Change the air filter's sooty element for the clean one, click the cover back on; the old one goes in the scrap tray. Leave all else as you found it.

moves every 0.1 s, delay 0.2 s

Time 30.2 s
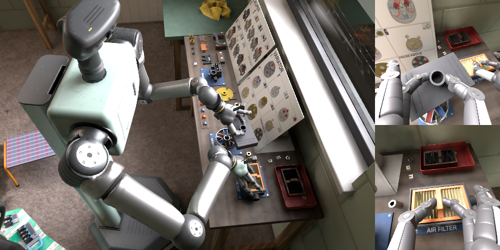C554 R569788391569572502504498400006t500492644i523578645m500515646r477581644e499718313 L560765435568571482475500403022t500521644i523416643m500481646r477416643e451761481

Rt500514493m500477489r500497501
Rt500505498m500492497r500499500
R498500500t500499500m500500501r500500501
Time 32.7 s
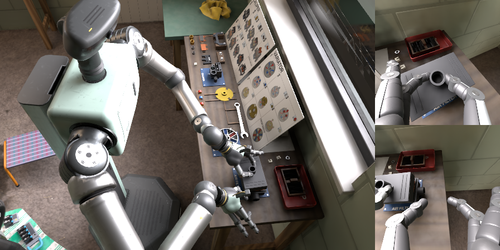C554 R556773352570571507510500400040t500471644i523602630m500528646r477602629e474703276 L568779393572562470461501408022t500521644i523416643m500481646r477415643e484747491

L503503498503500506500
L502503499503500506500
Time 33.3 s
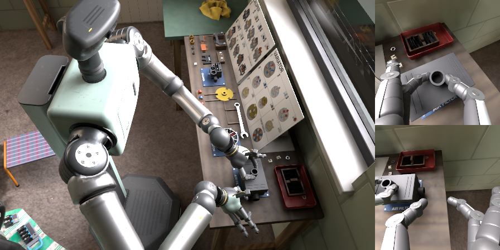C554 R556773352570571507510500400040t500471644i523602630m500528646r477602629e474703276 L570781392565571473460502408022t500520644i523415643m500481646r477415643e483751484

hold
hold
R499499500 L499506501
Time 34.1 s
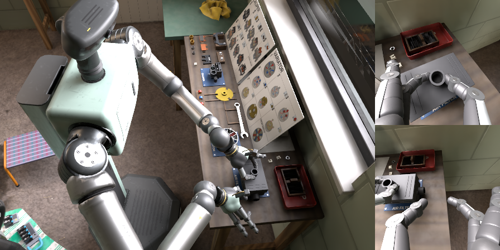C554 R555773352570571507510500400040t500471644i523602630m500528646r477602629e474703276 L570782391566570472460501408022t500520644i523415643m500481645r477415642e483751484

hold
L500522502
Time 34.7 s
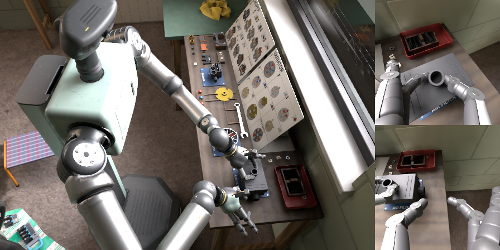C554 R555773352570571507510500400040t500471644i523602630m500528646r477602629e474703276 L570782391566569472460500408022t500519643i523415643m500479646r477413642e483751484

hold
hold
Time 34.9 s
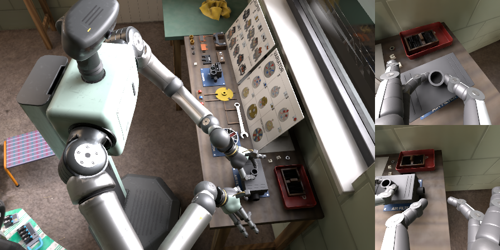C554 R556773352570571507510500400040t500471644i523602630m500528646r477602629e474703276 L570782391566570472460501408021t500519643i523415643m500479646r477414642e483751483

L500501502
L500497502
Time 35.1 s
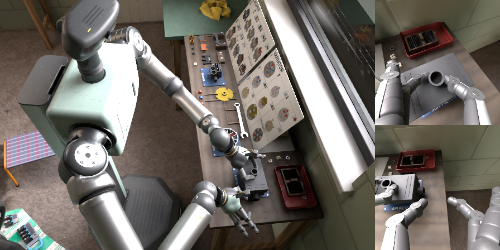C554 R556773352570571507510500400040t500471644i523602630m500528646r477602629e474703276 L570782391566570473460501408022t500519643i523415643m500479646r477414642e483751483

L500496502
hold
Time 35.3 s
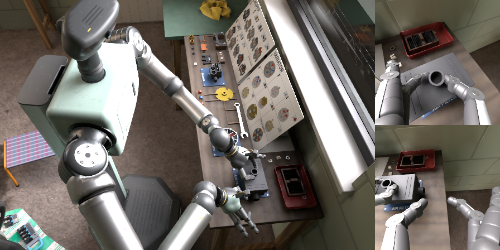C554 R556773352570571507510500400040t500471644i523602630m500528646r477602629e474703276 L570782391565571473460502408022t500519643i523415643m500480646r477414642e483751483

hold
L500498501t500480492i500498499m500531486r500498499
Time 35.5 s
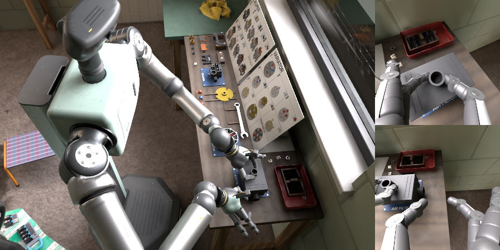C554 R556773352570571507510500400040t500471644i523602630m500528646r477602629e474703276 L570782391565571473460502408022t500519643i523415643m500480646r477415642e482751483

L500499501t500499500i500499500m500501500r500499500
Lt500501500m500500501
L500500501m500500499
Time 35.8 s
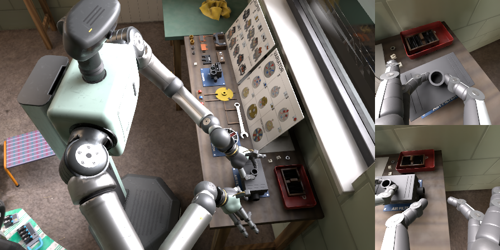C554 R556773352570571507510500400040t500471644i523602630m500528646r477602629e474703275 L570782391565571473460502408022t500519643i523415643m500480646r477415642e482751483

Lt500500499i500501500m500500499r500501500
Lt500500499i500500501m500499499r500500501
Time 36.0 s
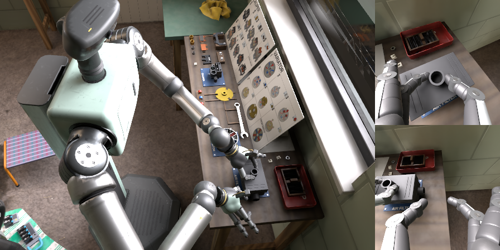C554 R556773352570571507510500400040t500471644i523602630m500528646r477602629e474703276 L570782392565571473460502408026t500522644i523415643m500478647r477414642e482751483

Lt500505500i500496498m500495500r500496498
L499497501t500504501i500493495m500497501r500493495
L494490503t500509501i500492495m500495501r500493495
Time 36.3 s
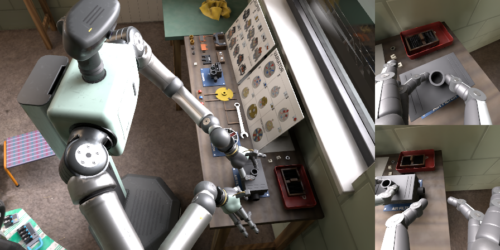C554 R556773352570571507510500400040t500471644i523602630m500528646r477602629e474703276 L570782391565571473460502408027t500522643i523415643m500477646r477415642e482751483

L488481505t500510501i500491494m500493500r500492495e495502503
L480469509t500512501m500490500r500487490e489505503
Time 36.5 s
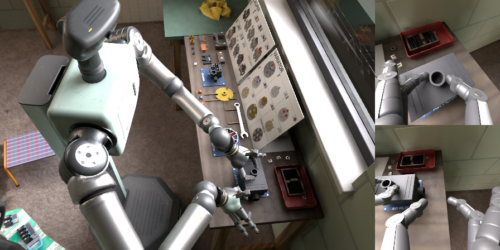C554 R556773352570571507510500400040t500471644i523602630m500528646r477602629e474703276 L570781392565571473460502408033t500525644i523412641m500474646r477412641e482751483

L472461512t500510501i500490492m500491500r500491492e480509499
L467461514i500494495r500493494e473512494
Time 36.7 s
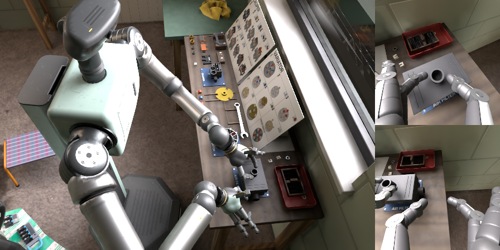C554 R556773352570571507510500400040t500471644i523602630m500528646r477602629e474703276 L568778392565571473460502408041t500530644i523409639m500472647r477409639e481752484

L466464514i500494495r500496496e470513490
L472472512m500498500e475511488
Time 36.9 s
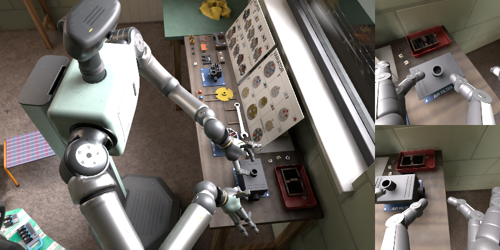C554 R556773352570571507510500400040t500471644i523602630m500528646r477602629e474703276 L562769395565571473460502408053t500536645i523404635m500465647r477402633e477754484

L481481509e482507489
L491490505i500499499e490503493
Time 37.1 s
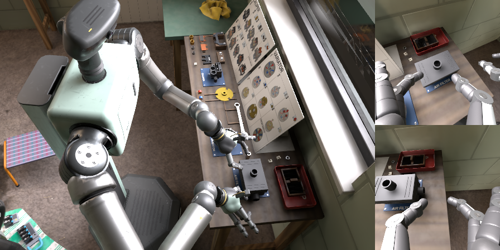C554 R556773352570571507510500400040t500471644i523602630m500528646r477602629e474703276 L554761398565571473460502408058t500539645i523400631m500463647r477399630e470756483

L496497502e497501497
L499499501e500501499
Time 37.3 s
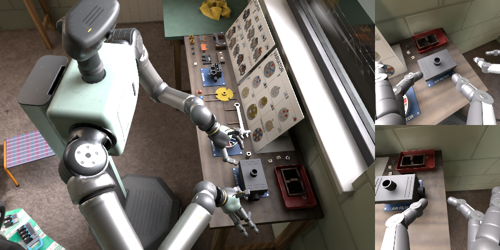C554 R556773352570571507510500400040t500471644i523602630m500528646r477602629e474703276 L550757400565571473460502408059t500539645i523398630m500462647r477398629e466758481

Le500501499
Li500498498
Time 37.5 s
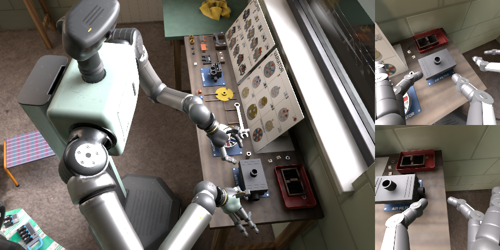C554 R556773352570571507510500400040t500471644i523602630m500528646r477602629e474703276 L549756400565571473460502408059t500539645i523398630m500462647r477398629e465758480

hold
hold
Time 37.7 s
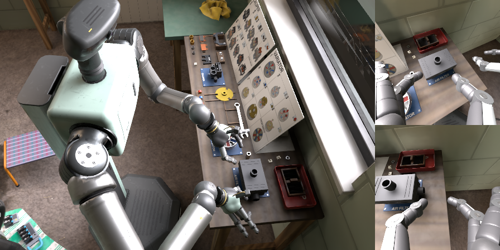C554 R556773352570571507510500400040t500471644i523602630m500528646r477602629e474703276 L549756400565571473460502408059t500539645i523399631m500462647r477398629e465758480

hold
hold
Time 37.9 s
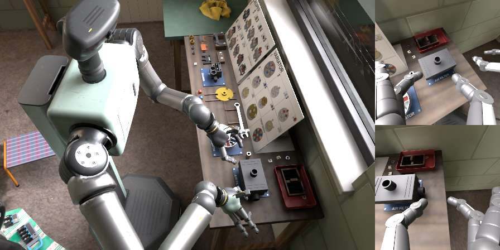C554 R556773352570571507510500400040t500471644i523602630m500528646r477602629e474703276 L549756400565571473460502408059t500539645i523399631m500462647r477398629e465758480

hold
hold
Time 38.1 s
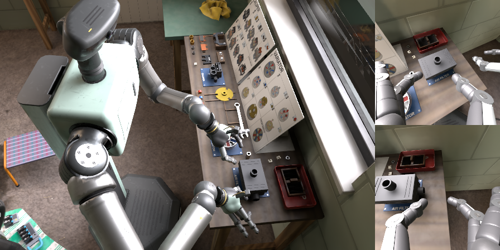C554 R556773352570571507510500400040t500471644i523602630m500528646r477602629e474703276 L549756400565571473460502408059t500539645i523399631m500462647r477398629e465758480

hold
hold
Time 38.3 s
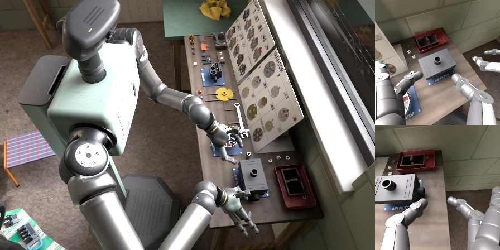C554 R556773352570571507510500400040t500471644i523602630m500528646r477602629e474703276 L549756400565571473460502408059t500539645i523399631m500462647r477398629e465758480

hold
hold
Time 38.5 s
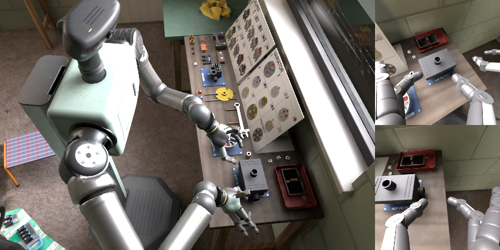C554 R556773352570571507510500400040t500471644i523602630m500528646r477602629e474703276 L549756400565571473460502408059t500539645i523399631m500462647r477398629e465758480

done
